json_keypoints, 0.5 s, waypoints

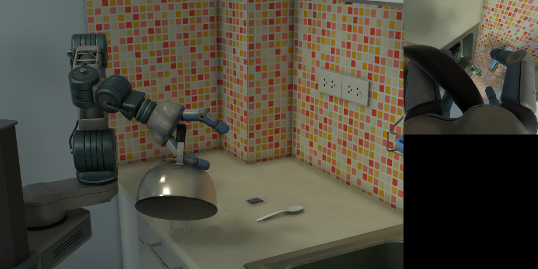R 104 -475 1157, 18 -86 -48, -32 -51 80, 114, tips 0 -66 158, 68 0 158, 0 67 158, -62 0 158. Camera -1181 -941 1589, 90 34 -28, 35 -94 -3
{"arm": {"points": [82.6, -371.8, 1214.2, 125.1, -441.0, 1103.4, 82.5, -509.2, 1210.7], "thumb": [0.0, -66.3, 158.1], "index": [67.5, 0.0, 157.9], "middle": [0.0, 66.8, 157.7], "ring": [-62.3, 0.0, 158.4]}}

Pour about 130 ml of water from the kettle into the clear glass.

{"arm": {"points": [85.6, -369.7, 1219.8, 128.0, -432.3, 1098.2, 82.1, -512.8, 1223.9], "thumb": [0.0, -88.9, 150.8], "index": [67.9, 0.0, 157.9], "middle": [0.0, 67.1, 157.7], "ring": [-97.8, 0.0, 145.6]}}
